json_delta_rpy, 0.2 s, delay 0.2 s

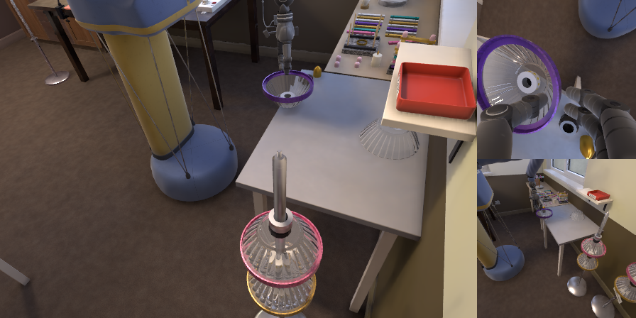R 603 83 835, 13 -21 -97, -50 83 -25, 27, tips 0 -26 177, 15 24 178, -15 24 178. Base. Camera 1082 -972 1500, -42 56 -71, 85 51 -10

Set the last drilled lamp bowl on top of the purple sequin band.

{"arm": {"position": {"x": 0.5, "y": -0.1, "z": 16.1}, "grip": 0.28, "thumb": {"thumb_x": 0.0, "thumb_y": -11.1, "thumb_z": -0.1}, "index": {"index_x": 0.0, "index_y": 11.6, "index_z": 0.6}, "middle": {"middle_x": 0.0, "middle_y": 11.2, "middle_z": 0.4}}}
